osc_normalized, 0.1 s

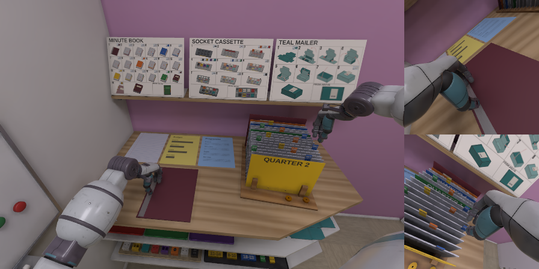R 485 -782 289, 0 0 -100, 79 -62 0, 14, tips 22 41 153, 34 75 155, 9 75 154. L 760 -87 39, 0 -1 -100, -73 68 -1, 52, tips 22 -22 153, 30 -94 154, 6 -94 155. Base. Head -26 34. Camera 126 -39 734, 75 -36 -56, -44 -90 0

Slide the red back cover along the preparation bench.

[0.000, 0.000, 0.000, 0.000, 0.000, 0.000, 0.76, 0.000, 0.000, 0.000, 0.000, 0.000, 0.000, 0.000, 0.000, 0.000, 0.052, 0.085, -0.001, 0.006, -0.002, -0.005, 0.13, 0.000, 0.000, 0.000, 0.000, 0.000, 0.000, 0.000, 0.000, 0.000, 0.000, 0.000, 0.000, 0.000, 0.000]
